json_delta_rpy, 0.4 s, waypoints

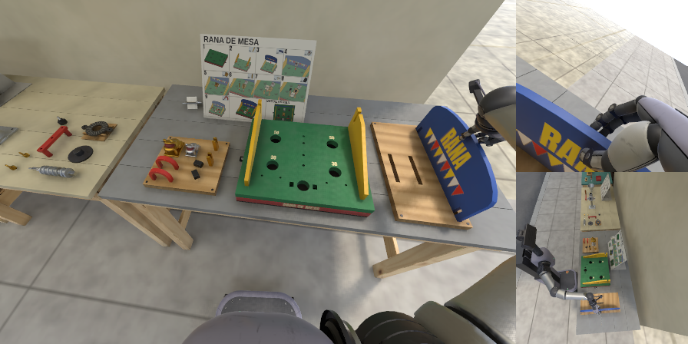R 556 -589 111, 37 -4 -93, -10 -99 0, 20, tips 13 23 105, 20 56 105, 6 55 105, -9 34 55. Base. Camera 123 0 527, 58 2 -82, 3 -100 0

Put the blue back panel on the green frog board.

{"arm": {"position": {"x": -0.1, "y": 0.1, "z": 0.1}, "grip": 0.08, "thumb": {"thumb_x": 0.1, "thumb_y": 6.3, "thumb_z": 0.0}, "index": {"index_x": -0.7, "index_y": -7.6, "index_z": 0.0}, "middle": {"middle_x": 0.0, "middle_y": -8.7, "middle_z": 0.0}, "ring": {"ring_x": 0.0, "ring_y": 0.0, "ring_z": -0.4}}}
